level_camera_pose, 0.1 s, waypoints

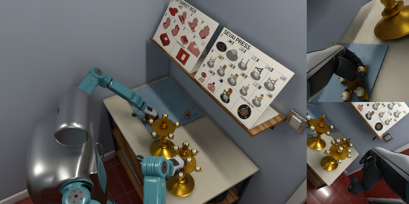R 71 929 515, 0 100 0, 77 0 64, 31, tips 16 15 107, 16 78 107, 6 43 74. L -20 1314 1120, 0 100 0, -100 0 3, 16, tips 15 -29 125, 24 -60 125, 7 -60 125. Base. Camera 1347, 0 71 71, 100 1 0
R518732379500600500577500564031t500500500i500500500m500500500 L495829530500600500400500503016t500500500i500500500m500500500 B500500500

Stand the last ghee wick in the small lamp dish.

R518732379500600500578501563030 L495828530500600499400500503018t500502500i500498500m500498500
